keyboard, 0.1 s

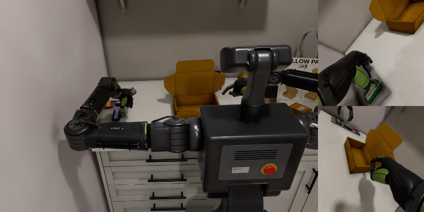R 350 712 1085, -21 97 14, -78 -25 57, 0, tips 32 78 95, 29 110 121, 5 40 64, -10 38 59, -22 37 54. L -188 733 1047, -1 100 0, -32 0 -95, 62, tips 15 -8 124, 21 -85 126, 4 -85 125, -12 -86 122, -28 -88 110. Base. Camera 1744, -2 56 82, 100 4 0

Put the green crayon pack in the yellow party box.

L> a13 f3 s3 q4 x1
